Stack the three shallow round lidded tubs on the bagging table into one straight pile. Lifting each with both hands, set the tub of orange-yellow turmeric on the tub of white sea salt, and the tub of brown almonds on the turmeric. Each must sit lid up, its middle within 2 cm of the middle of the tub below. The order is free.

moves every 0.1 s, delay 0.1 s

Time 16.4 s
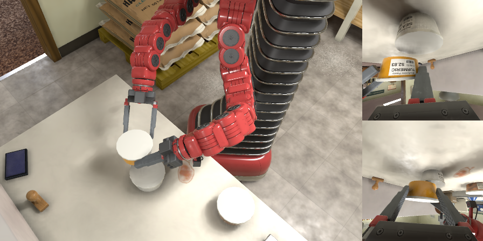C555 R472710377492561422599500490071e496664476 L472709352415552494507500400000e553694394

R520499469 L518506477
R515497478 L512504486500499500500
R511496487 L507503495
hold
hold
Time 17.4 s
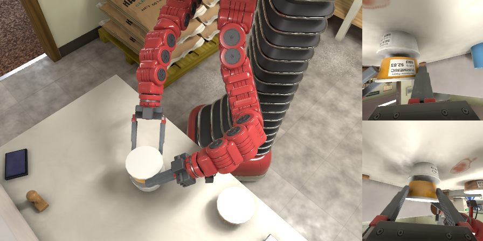C555 R477712367494561421600500493072e499660468 L479711342415552491510500401000e555692391

hold
R505499498 L500502506
R506502498 L501505505
R507506497 L502510504
R507508497498499501508 L502512503
R506506498 L502510502
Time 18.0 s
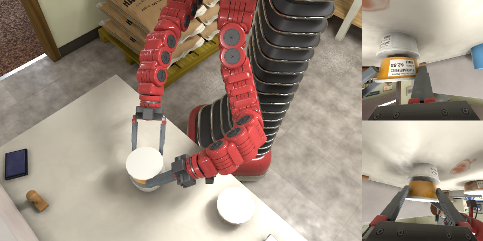C555 R478713367494561421600500493072e499662467 L479712342415552491510500401000e555693392

R506503501 L502506501
R506501507 L503501496
R506500513500499500500e498507513 L504500491
R507500518500499499500e497507519 L508498487500499500500
R508498521500498499500e498509522 L514495485500498500500
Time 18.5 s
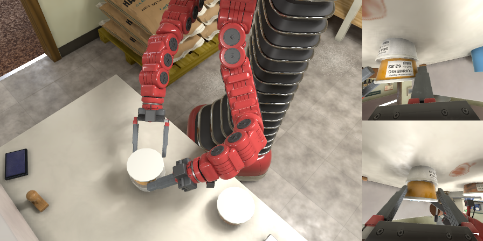C555 R479715368494560420600501493080e500666471 L480715340415552492509500400000e555693390

R515498522499496500500e503514524 L524491486499494500500
R521497520499495500500e510517522 L535487486500491500500
R529497516498494500500e513516517 L549487485500486500500
R535497511498493500500e517514512 L560489483500483500500
R538497504498492500500 L567493482500481501500
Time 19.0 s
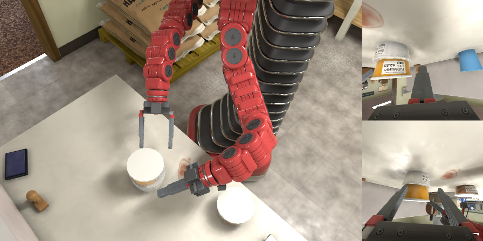C555 R486715376498560420600500498080e504672479 L492712334417552483520500402000e564691392

R539498499498492500500 L570497482500481501500
R538497493498492500500 L572500481500480501500
R539498490498492499500 L572502481499480500500
R540499487499492499500 L572504481499480500500
R540499485499492500500 L572505481499480500500
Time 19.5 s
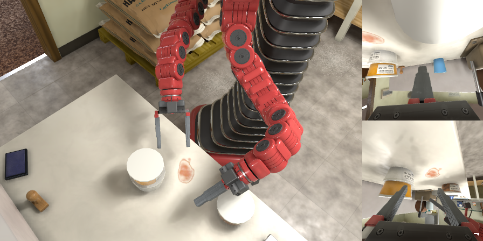C555 R499715374506558419600500508080e508673479 L517712327423552464543500410000e577692398

R540498484499492500500 L572506480500480501500
R539498483498492500500 L571507481500480501500
R536498485498492500500 L567507483500482500500
R532499488498493500500 L559505485499484500500
R525498492499495500500 L545502488499487500500
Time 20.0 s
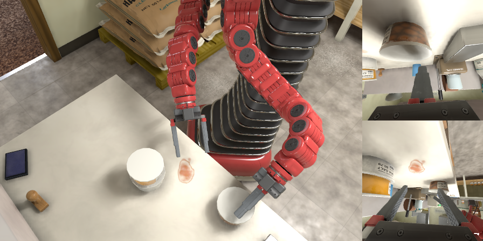C555 R516715367516556419598500520080e513672472 L547715319436552443567500426000e590692406

R517498496499497500500 L532501492500491500500
L519500497500494500500
hold
hold
hold
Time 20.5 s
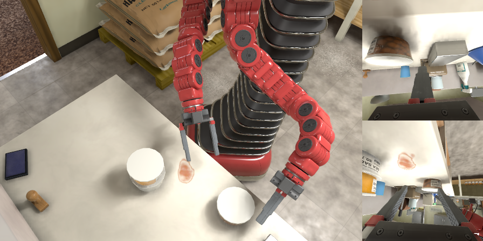C555 R521715366519555419597500524080e514672471 L558715316442551436574500433000e592692408

R501499501
hold
R501500501500500500490 L500499500
R501504500 L499503501
R501510500 L499509501
R501520499 L498519502
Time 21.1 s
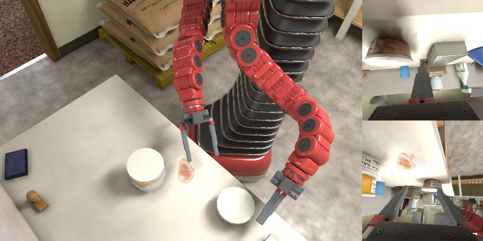C555 R522716365520555419597500524070e515672470 L557716316443551436574500433000e592693408

R500528498 L497527503
R501528498 L495528505
R501524499500500500500 L491523507
R501515500 L484514511500502500500
L478506515500505500500
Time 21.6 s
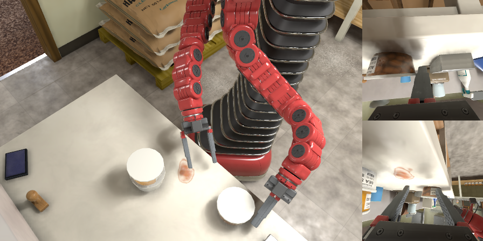C555 R521726364520555419597500524070e516678469 L555726317443551436574500433000e589698410

L474501519500508500500
L472500522500510500500
L472500525500511500500
L471499526500512500500
L472498526500512500500
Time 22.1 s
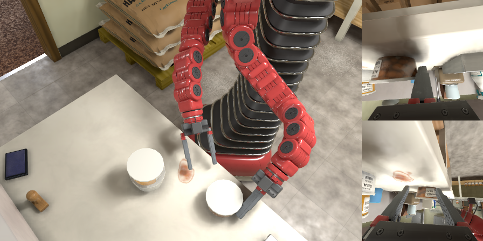C555 R521727364520555419597500524070e516679468 L544727325436552443566500425000e587701412

L473498526500512500500
L475499526500512500500
L478499525500511500500
L483498521500509501500
L488498515500506501500
